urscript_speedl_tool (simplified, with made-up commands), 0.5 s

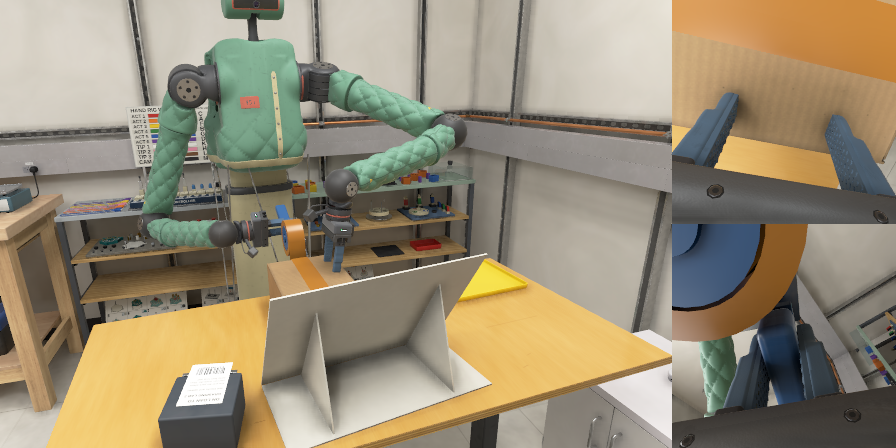R -161 411 1313, 95 0 32, -12 93 36, 22. L -25 442 1070, -15 99 -5, -31 0 95, 70. Base. Camera 570, -1 30 95, 100 3 0

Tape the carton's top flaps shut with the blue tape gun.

right: speedl(in_tool([-0.021, -0.052, -0.001, -0.01, 0.01, 0.90]), a=5)
right: rq_move(255)
left: speedl(in_tool([0.000, 0.000, 0.000, 0.00, 0.00, 0.00]), a=5)
left: rq_move(93)
set_base([0.000, 0.000, 0.000])
